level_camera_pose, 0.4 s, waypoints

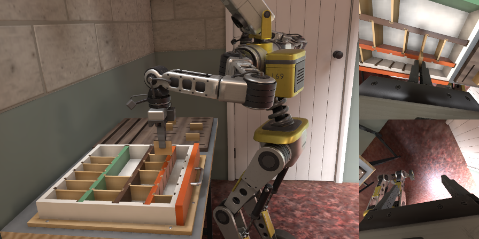R 354 245 1717, 0 100 0, 58 0 82, 110. L -75 351 887, 0 100 0, 16 0 99, 5. Base. Camera 455, -2 30 95, 100 6 0
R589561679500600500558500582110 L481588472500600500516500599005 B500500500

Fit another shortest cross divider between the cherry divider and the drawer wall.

R588561679 L485589436500600500517500598000
